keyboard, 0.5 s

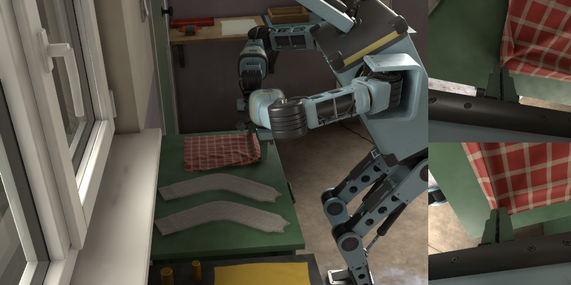R 93 926 1754, -3 100 0, -100 -3 1, 3. L 121 921 1546, -2 100 1, -8 -1 100, 2. Base. Camera 1058, -3 49 87, 100 6 0

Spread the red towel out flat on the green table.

R> a1 f6 w1 l1 z2 L> a1 f5 l1 x1
